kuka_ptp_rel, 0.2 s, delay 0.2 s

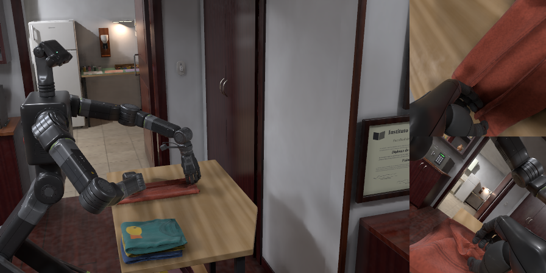R joints 39 47 -76 109 119 -31 -80, 290 -8 40, -3 54 -84, -5 84 54, 25, tips 15 27 124, 21 67 125, 4 67 125, -13 67 122, -28 69 109. L joints 77 5 -94 46 83 -65 -52, 585 55 31, 16 50 -85, -2 86 50, 25, tips 15 -27 124, 21 -67 125, 4 -66 125, -13 -67 121, -28 -69 109. Torso joints 312. Base. Camera 206 -1824 834, 23 93 -30, 97 -25 -3

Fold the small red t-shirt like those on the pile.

R: PTP_REL {A1 5.77, A2 0.19, A3 -5.12, A4 2.05, A5 -8.47, A6 0.78, A7 11.11}
R: GRIP(24.6)
L: PTP_REL {A1 -1.81, A2 3.00, A3 3.43, A4 2.07, A5 2.60, A6 2.78, A7 -2.39}
L: GRIP(24.1)
